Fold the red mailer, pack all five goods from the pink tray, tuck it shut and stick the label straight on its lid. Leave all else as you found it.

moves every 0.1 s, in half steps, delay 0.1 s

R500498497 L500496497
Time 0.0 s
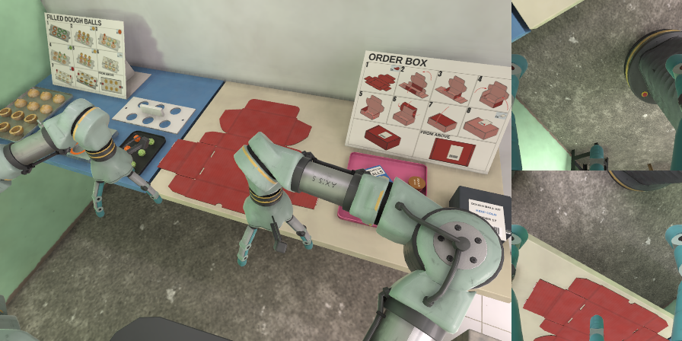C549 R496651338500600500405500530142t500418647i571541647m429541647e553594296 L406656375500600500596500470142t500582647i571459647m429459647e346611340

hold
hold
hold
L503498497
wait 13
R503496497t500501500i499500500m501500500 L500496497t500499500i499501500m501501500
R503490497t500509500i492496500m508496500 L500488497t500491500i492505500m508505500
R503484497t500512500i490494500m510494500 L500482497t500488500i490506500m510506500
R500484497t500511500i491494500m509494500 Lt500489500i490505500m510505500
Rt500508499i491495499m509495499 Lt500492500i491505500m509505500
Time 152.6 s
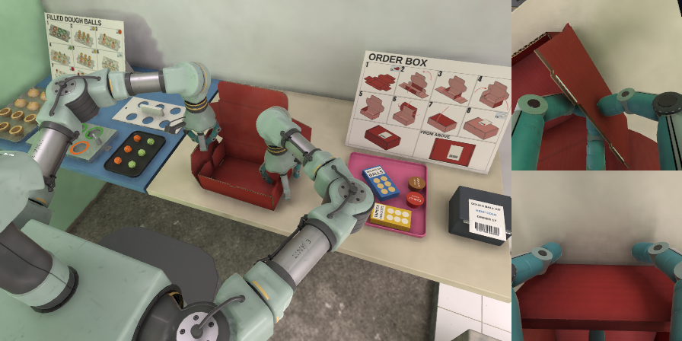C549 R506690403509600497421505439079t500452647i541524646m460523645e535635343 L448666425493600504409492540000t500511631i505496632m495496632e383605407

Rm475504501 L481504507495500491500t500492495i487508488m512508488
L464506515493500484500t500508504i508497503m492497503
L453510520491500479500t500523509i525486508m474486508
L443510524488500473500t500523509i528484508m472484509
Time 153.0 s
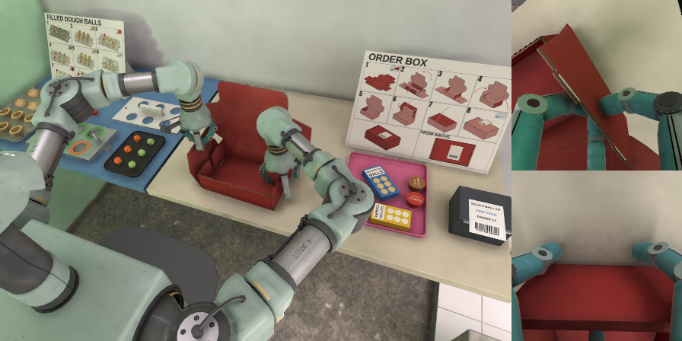C549 R506690403508600497421505439079t500452647i541524646m459523645e535635343 L443667426501600500408501540014t500518635i512493635m488493635e375608409

L439508528486500469500t500525506
L437500530488500470500t500514501i511494502
Rm476504502 L437492527489500474500t500505500
L444476523491500479500t500499500
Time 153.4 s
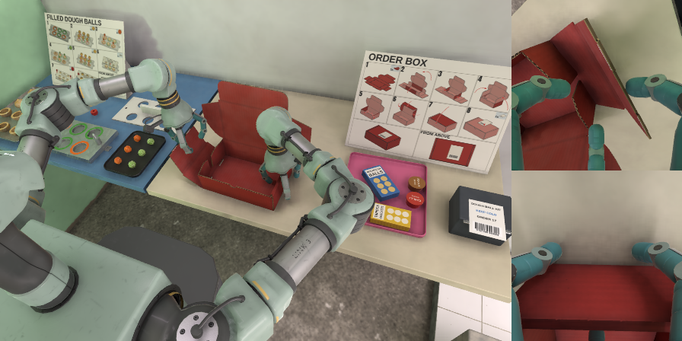C549 R506690403509600497421505439079t500452647i541524646m460523645e535635343 L433667431518598493410519539063t500542640i533481641m467481641e358615409

L454464519490500481500t500497500m499500500
L471470514493500487500
L489482508
hold
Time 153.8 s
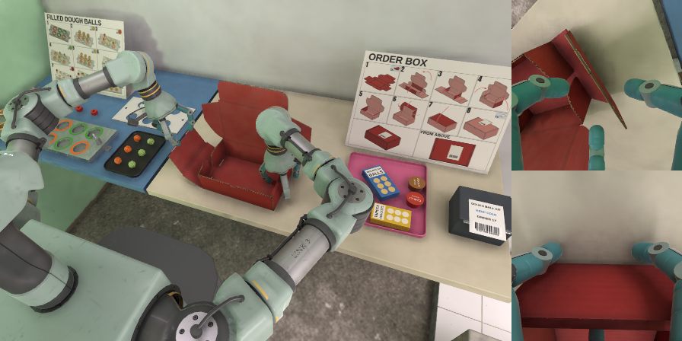C549 R506690403509600497421505439079t500452647i541524646m460523645e535635343 L427662433527596489412529538062t500539640i534480641m466481641e350616408

hold
hold
L484498510509526483500
L469498519518552466500
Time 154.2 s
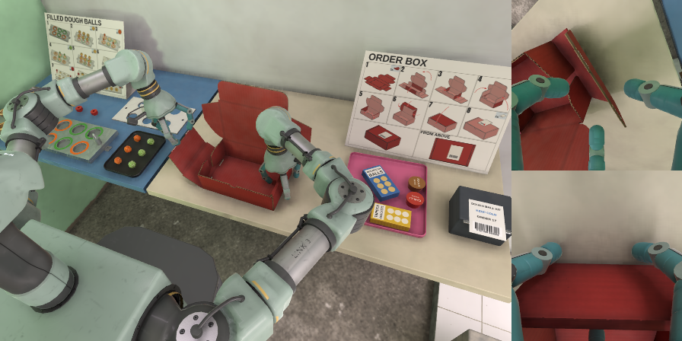C549 R506690403508600497421505439079t500452647i541524646m460523646e534635343 L426662434531595489417532546062t500538640i534480641m466481641e349616408

L454498527524570455500
L453500529526574452500
Rm475504501 L460514527526574452500
L470534523526572452500
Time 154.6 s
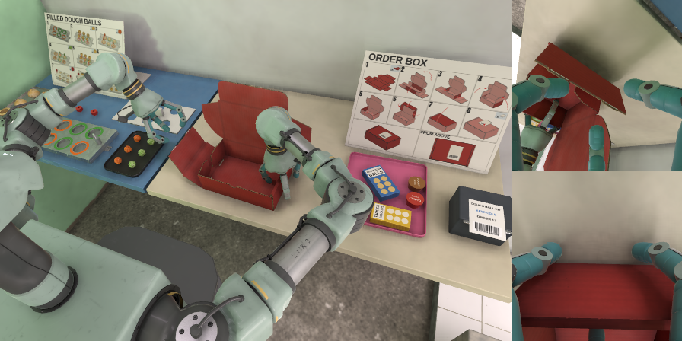C549 R506690403509600497421505439078t500452647i541524646m460523646e535635343 L420662438548586485450541577062t500538640i534480641m466481641e338628405

Rm474505501 L486564517523564458500
L501588510520554466500
L513602504516544473500
L517600500515536478500
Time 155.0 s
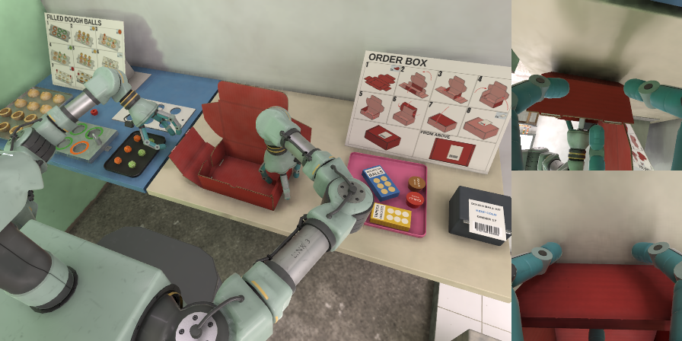C549 R506690403509600497421505439079t500452647i541524646m460523646e535635343 L419677440561575475493537593062t500538640i534480641m466481641e337643403

L513572499510524485500
hold
hold
hold
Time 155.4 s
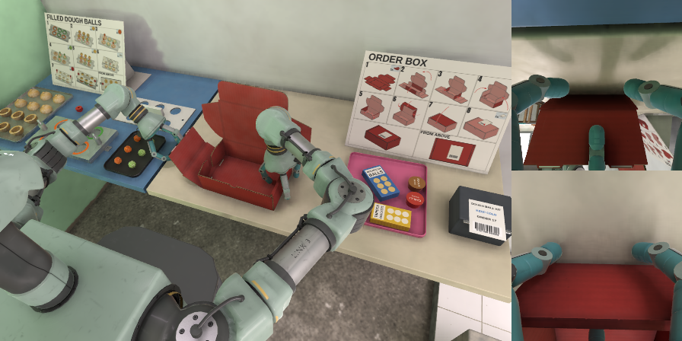C549 R506690403509600497421505439079t500452647i541524646m460523646e535635343 L420684440563573473502533594062t500538640i534480641m466481641e339650403

Rm474505501
L506498500499500499500
L521490493497500494500
L543482484496500490500
L557470476
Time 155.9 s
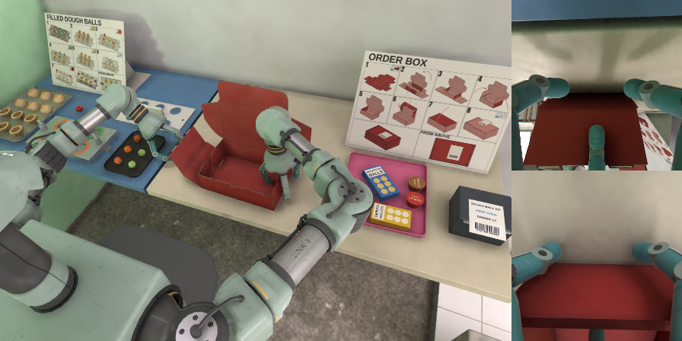C549 R506690403509600497421505439079t500452647i541524646m460523645e535635343 L423682439565571472502535594062t500538640i534480641m466481641e340650403

L564462472e524484513
Rm473505501 L568460470499500499500
L571466470
L571478470500500503500
